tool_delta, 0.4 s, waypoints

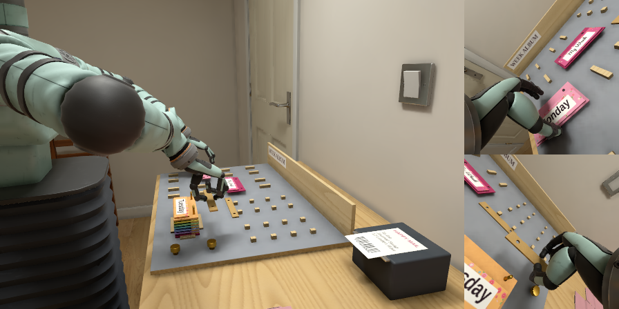R -61 296 670, 0 100 0, 98 0 19, 5, tips 15 25 91, 15 51 92, 5 35 53. L -131 338 1095, 0 100 0, -98 0 -19, 67, tips 13 1 104, 18 -79 106, 4 -79 105. Base. Camera 392, -1 27 96, 100 4 0

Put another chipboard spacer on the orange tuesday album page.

R524484500501501501495t501506498i501495497m500500500 L501500512500500500501t500500500i500499500m500500500 B500500500
